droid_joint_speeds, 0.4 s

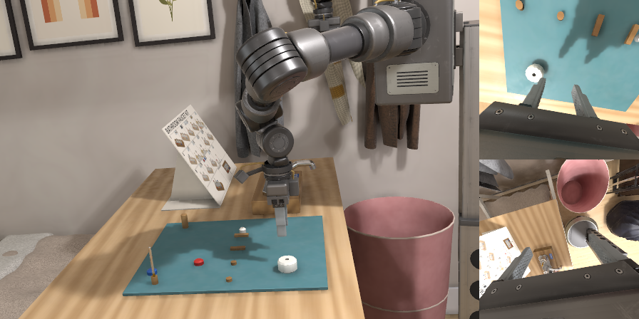R joints 151 57 -131 128 -82 32 -132, 380 -399 411, 0 0 -100, -97 -23 0, 110. L joints 88 66 -124 129 -62 -22 -19, 321 399 90, 0 0 -100, 23 -97 0, 52. Torso joints 922. Base. Camera -57 1492 575, 38 -89 -26, -92 -37 -10

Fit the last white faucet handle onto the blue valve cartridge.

[0.01, 0.00, 0.00, -0.01, -0.01, 0.01, -0.01, 0.00, -0.28, 0.33, 0.13, -0.23, 0.19, 0.00, -0.58, 0.53, -0.005, 0.000, 0.000, 0.000]
